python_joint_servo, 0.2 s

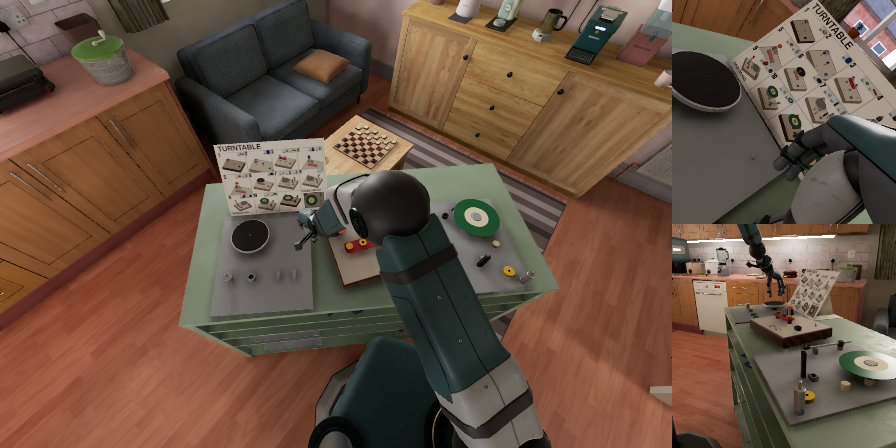R joints -60 55 98 -10 0, 348 533 142, 0 0 -100, 49 87 0, 48, tips 15 15 125, 24 78 125, 6 78 126. Torso joints 845. Base. Head 32 58. Camera -1 210 943, 45 28 -85, 53 -85 0
arm.servo_j([-1.051, 0.965, 1.714, -0.183, -0.005])
arm.gripper.move(0.048)
arm.move_thumb(0.015, 0.015, 0.125)
arm.move_index(0.024, 0.078, 0.125)
arm.move_middle(0.006, 0.078, 0.126)
torso.move(0.845)
base.move(0.000, 0.000, 0.000)
head.move(0.558, 1.012)

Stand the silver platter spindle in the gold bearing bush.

arm.servo_j([-1.137, 0.985, 1.679, -0.167, 0.001])
arm.move_thumb(0.015, 0.014, 0.124)
arm.move_middle(0.006, 0.079, 0.126)
head.move(0.561, 1.012)
